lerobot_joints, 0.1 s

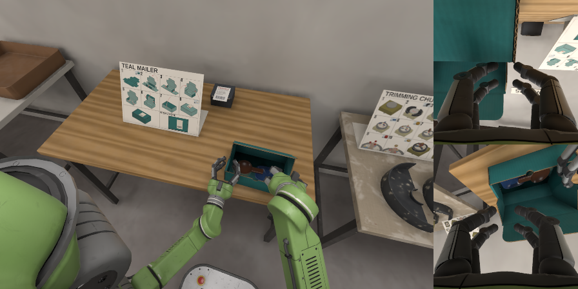R joints -31 -37 47 115 11 -106 -18, 453 -86 1000, 68 -4 -73, 19 97 12, 30, tips 19 -23 146, 18 23 147, -18 23 147, -18 -23 147. L joints -25 -21 3 91 -116 -35 47, 519 110 894, 100 0 4, 0 100 1, 25, tips 18 20 146, 18 -21 146, -18 -21 146, -18 21 147. Torso joints 749. Base. Camera 102 23 1587, 57 19 -80, 31 -95 0
{"right_j1.pos": -31.3, "right_j2.pos": -36.6, "right_j3.pos": 46.6, "right_j4.pos": 114.7, "right_j5.pos": 10.7, "right_j6.pos": -106.2, "right_j7.pos": -18.2, "right_grip.pos": 24, "right_thumb_x.pos": 18.7, "right_thumb_y.pos": -23.0, "right_thumb_z.pos": 146.5, "right_index_x.pos": 18.4, "right_index_y.pos": 23.0, "right_index_z.pos": 146.5, "right_middle_x.pos": -18.4, "right_middle_y.pos": 22.9, "right_middle_z.pos": 146.7, "right_ring_x.pos": -18.4, "right_ring_y.pos": -22.9, "right_ring_z.pos": 146.6, "left_j1.pos": -24.7, "left_j2.pos": -20.6, "left_j3.pos": 2.7, "left_j4.pos": 91.4, "left_j5.pos": -116.2, "left_j6.pos": -35.4, "left_j7.pos": 46.7, "left_grip.pos": 20, "left_thumb_x.pos": 17.9, "left_thumb_y.pos": 20.5, "left_thumb_z.pos": 146.1, "left_index_x.pos": 18.4, "left_index_y.pos": -20.6, "left_index_z.pos": 146.4, "left_middle_x.pos": -18.4, "left_middle_y.pos": -20.9, "left_middle_z.pos": 146.2, "left_ring_x.pos": -18.4, "left_ring_y.pos": 21.4, "left_ring_z.pos": 146.8, "t1.pos": 748.9, "forward.pos": 0.0, "left.pos": 0.0, "turn_left.pos": 0.0}

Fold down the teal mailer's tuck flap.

{"right_j1.pos": -28.9, "right_j2.pos": -31.0, "right_j3.pos": 68.3, "right_j4.pos": 95.6, "right_j5.pos": 34.6, "right_j6.pos": -134.8, "right_j7.pos": -4.2, "right_grip.pos": 24, "right_thumb_x.pos": 18.7, "right_thumb_y.pos": -23.0, "right_thumb_z.pos": 146.4, "right_index_x.pos": 18.4, "right_index_y.pos": 23.2, "right_index_z.pos": 146.5, "right_middle_x.pos": -18.4, "right_middle_y.pos": 23.0, "right_middle_z.pos": 146.7, "right_ring_x.pos": -18.4, "right_ring_y.pos": -23.0, "right_ring_z.pos": 146.5, "left_j1.pos": -24.6, "left_j2.pos": -19.3, "left_j3.pos": -0.1, "left_j4.pos": 93.3, "left_j5.pos": -116.0, "left_j6.pos": -34.9, "left_j7.pos": 46.1, "left_grip.pos": 20, "left_thumb_x.pos": 17.9, "left_thumb_y.pos": 20.2, "left_thumb_z.pos": 146.1, "left_index_x.pos": 18.4, "left_index_y.pos": -19.8, "left_index_z.pos": 146.3, "left_middle_x.pos": -18.4, "left_middle_y.pos": -20.5, "left_middle_z.pos": 146.1, "left_ring_x.pos": -18.4, "left_ring_y.pos": 21.5, "left_ring_z.pos": 146.7, "t1.pos": 748.5, "forward.pos": -0.1, "left.pos": -0.2, "turn_left.pos": 0.0}
